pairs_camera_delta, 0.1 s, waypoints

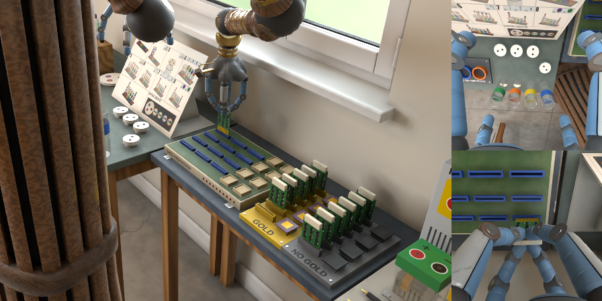R -3 -138 1615, -5 86 50, 11 -49 86, 9, tips 0 -15 177, 12 -4 176, -3 14 177, -14 3 176. L -285 -356 1568, -5 85 53, 100 8 -4, 195, tips 0 110 179, 110 0 179, 0 -110 179, -110 0 179. Base. Camera 791, 5 -86 -50

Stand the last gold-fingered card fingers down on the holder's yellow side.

R: position x=+1 y=-13 z=-8 rotation rx=-0.1 ry=-0.2 rz=-0.1 grip=-9 thumb thumb_x=+0 thumb_y=+34 thumb_z=-26 index index_x=-42 index_y=+6 index_z=-37 middle middle_x=+4 middle_y=-46 middle_z=-43 ring ring_x=+44 ring_y=-6 ring_z=-40 | L: position x=+0 y=+0 z=+0 rotation rx=+0.0 ry=+0.0 rz=-0.1 | base forward=+0 left=+0 turn_left=+0.0
